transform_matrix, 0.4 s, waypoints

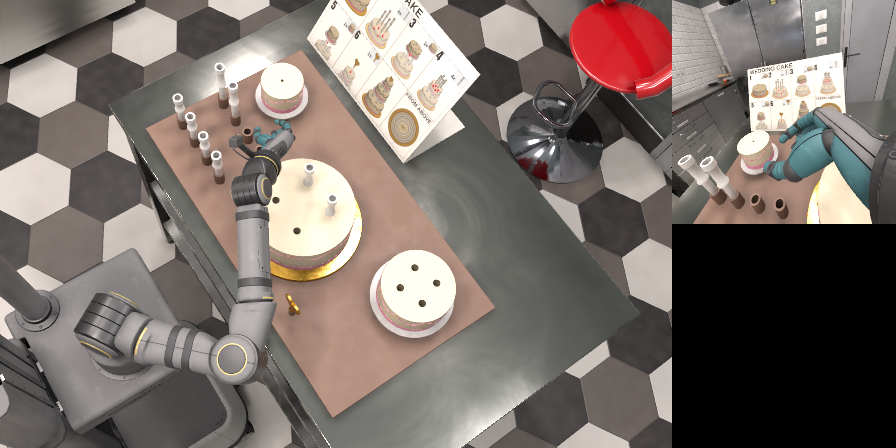R 529 203 206, 11 82 -56, 99 -13 0, 20, tips 13 17 104, 13 62 106, 5 37 62. Base. Camera 129 -463 1570, 27 28 -92, 83 -54 8
matrix: 0.068 0.992 0.109 0.529 0.554 -0.128 0.823 0.203 0.830 0.004 -0.558 0.206; gripper: 0.020; thumb: 0.013 0.017 0.104; index: 0.013 0.062 0.106; middle: 0.005 0.037 0.062
base: 0.000 0.000 0.000

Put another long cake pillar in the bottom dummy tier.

matrix: 0.067 0.992 0.111 0.522 0.552 -0.129 0.824 0.320 0.831 0.006 -0.556 0.160
base: 0.000 0.000 -0.001
